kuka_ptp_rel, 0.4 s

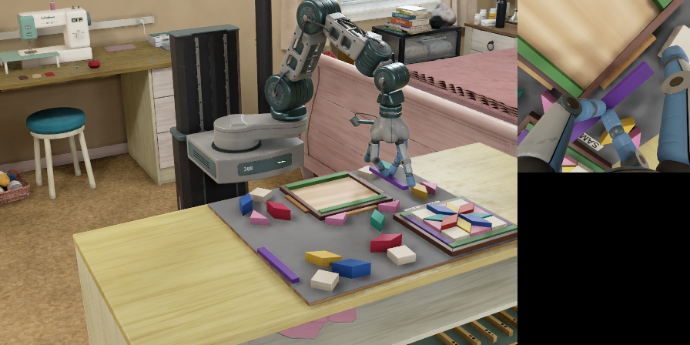R joints -70 53 19 106 0 54 -71, 478 270 83, 1 0 -100, 3 100 0, 0, tips 0 -9 157, 103 0 153, 0 9 158, -105 0 153. Torso joints 590. Base. Camera 1927 -815 825, -83 40 -38, 44 90 -3

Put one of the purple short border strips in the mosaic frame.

PTP_REL {A1 -3.14, A2 6.59, A3 -9.86, A4 15.24, A5 0.47, A6 -6.70, A7 -4.98}
SET_ring({ring_x 2.6, ring_y 0.0, ring_z 1.0})
